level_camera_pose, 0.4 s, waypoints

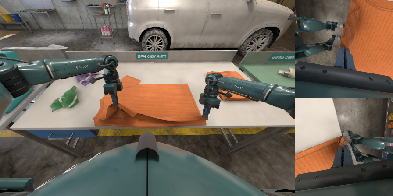R 332 505 320, 0 90 -44, 0 -44 -90, 3. L -168 422 343, 0 93 -36, 0 36 93, 3. Base. Head 0 48. Camera 1392, 0 74 67, 100 0 0
R583626330500590456500456410003 L458606336500593464500536593003 B500500500 E500500

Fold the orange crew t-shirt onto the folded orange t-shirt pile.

R583626324500590457500457410000 L458606330500594465500535594000 B519500500 E499500
